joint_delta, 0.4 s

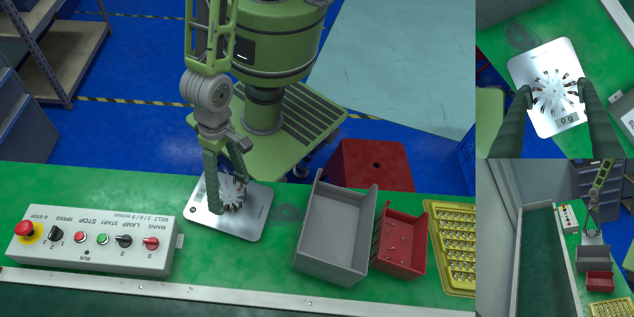R joints -29 50 106 26 20 85, 541 319 81, 1 18 -98, 98 18 4, 91. Torso joints 111. Camera 815 625 813, -41 -41 -82, -71 70 0

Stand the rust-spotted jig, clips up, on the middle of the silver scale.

R499538492545469453491
